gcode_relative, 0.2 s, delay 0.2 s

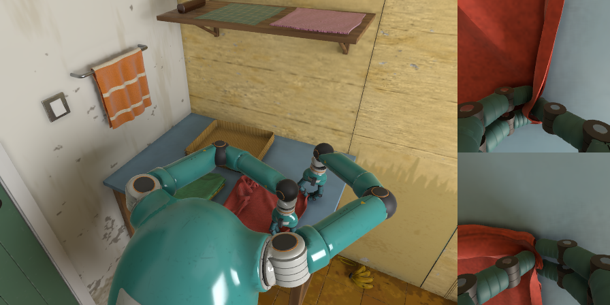R 585 -152 796, 0 14 -99, 17 -98 -14, 0, tips 0 -7 140, 12 10 143, -12 10 143. L 334 -143 796, -1 -1 -100, -4 -100 1, 0, tips 0 4 142, 12 -7 144, -12 -6 144. Base. Camera -355 -358 1718, 68 42 -60, 50 -87 -4

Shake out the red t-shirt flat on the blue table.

T1 G91 G1 X0.2 Y0.3 Z-1.7 A0.0 B0.0 C0.0 S10.2
T1 M100 (thumb) 0.0 -2.0 1.5
T1 M100 (index) 0.0 1.1 1.6
T1 M100 (middle) 0.0 1.2 1.3
